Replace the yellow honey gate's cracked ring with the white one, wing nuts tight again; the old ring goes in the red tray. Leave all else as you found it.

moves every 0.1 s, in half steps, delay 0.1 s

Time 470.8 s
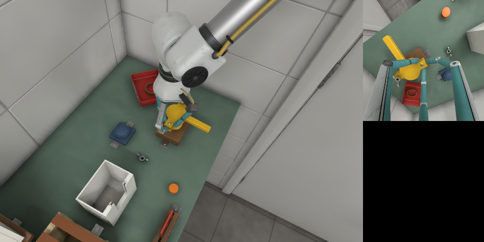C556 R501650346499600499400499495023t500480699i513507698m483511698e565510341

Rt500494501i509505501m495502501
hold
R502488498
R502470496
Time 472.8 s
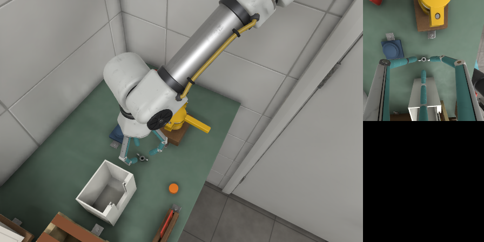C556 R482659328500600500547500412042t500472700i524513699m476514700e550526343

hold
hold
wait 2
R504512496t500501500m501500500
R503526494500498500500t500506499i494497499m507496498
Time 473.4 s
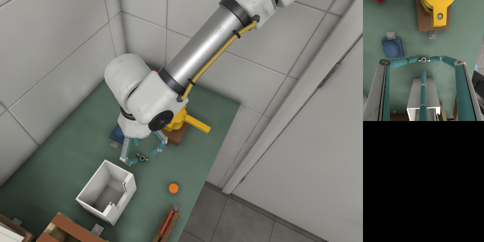C556 R482659328500600500548500412042t500472700i524513699m476514700e550526343

R503540494t500503500i499499501m502499500
R502544496t500503499i497498499m504498499
R502538498t500509498i490494497m510494497
R502528498t500502499i497498499m503498499
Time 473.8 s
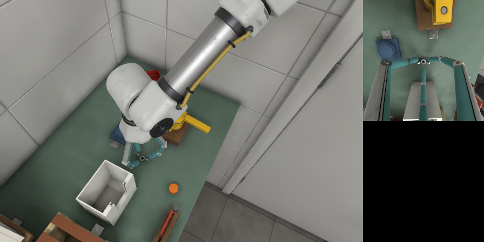C556 R483666328500600500549500413033t500477699i520511699m481511699e548529343

R502516498t500506498i492495498m507496498
Rt500495502i506504503m493504503
hold
Rt500495502
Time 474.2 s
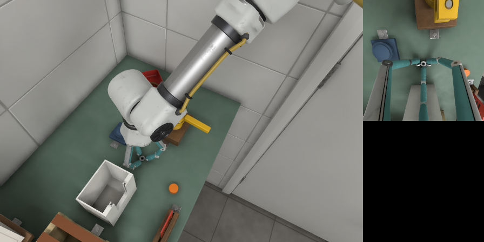C556 R483669328500600500549500413025t500480699i516509698m484509698e547531342

Ri502501500
hold
Rt500503500i497498500m502499500
Rt500505500i496498500m504498500
Rt500505500i496498500
Rt500505500i496497500m504497500
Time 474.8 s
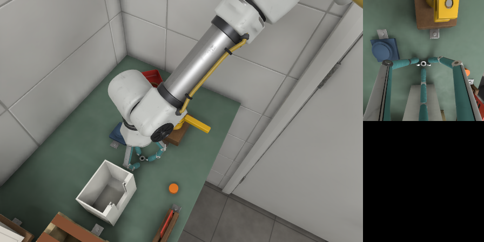C556 R483669327500600500549500413028t500479700i518510700m482510699e547531342

Rt500505500i496498500m504497500
Rt500505500i496498500m504498500
Rt500505500i496498500m504498500
Rt500505500i496498500m504498500
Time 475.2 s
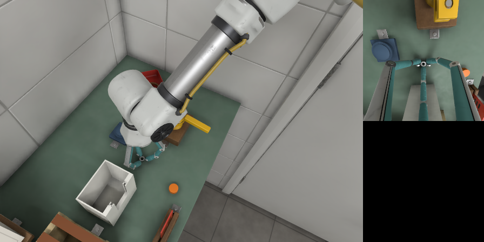C556 R483669327500600500549500413016t500486700i513508699m487507699e547531342

Rt500501500i496497500m501500500
Ri499499500
Rt500505498i494497498m506496498
Rt500510497i490494496m512493496
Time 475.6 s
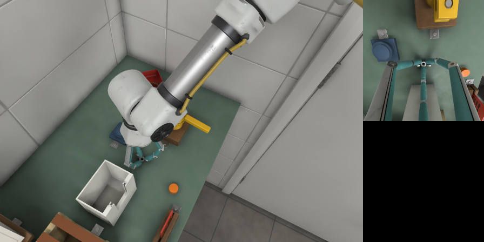C556 R483669327500600500549500413014t500487700i511506700m487507700e547531342

R502496498m512493495
R502488498t500509497i489494496
R502476498t500508497
R502468498i489494495m510494496
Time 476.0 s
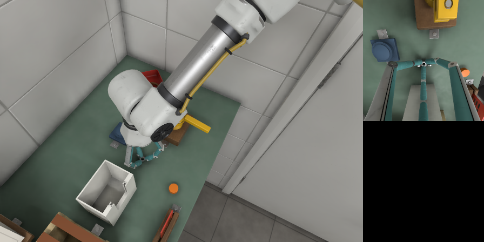C556 R483668328500600500549500413011t500490699i511506700m489506699e547531342

R502466498
R502474500
R502484498
hold
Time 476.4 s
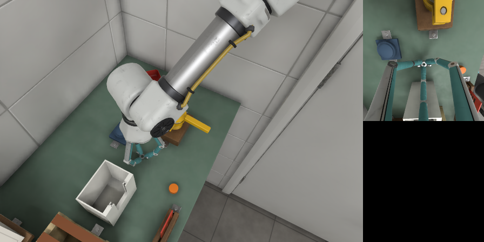C556 R483664328500600500549500413010t500490699i511506699m489506699e548528343

hold
hold
R502478498500514500500
R504456500500530500500
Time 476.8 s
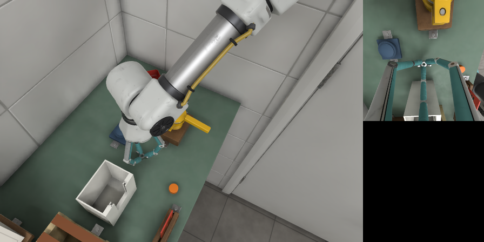C556 R483663328500600500549500413010t500490699i511506699m489506699e549528343

R509420505500556500500
R518394514500576500500t500507498m511495496
R534386530500590500500
R552396548500594500500e574424491
